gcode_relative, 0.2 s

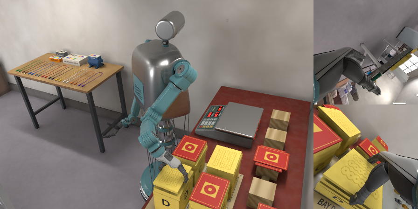R -219 -590 994, 1 -3 -100, 62 -78 3, 96, tips 15 -22 117, 21 112 121, 4 111 122. L -379 236 739, -92 2 39, 39 1 92, 96, tips 15 12 123, 21 -106 124, 4 -106 125. Base. Camera -570 -1356 1933, 30 78 -54, 91 -40 -7

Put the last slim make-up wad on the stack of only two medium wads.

T1 G91 G1 X-0.7 Y0.5 Z-11.8 A0.3 B0.1 C0.1 S96.0
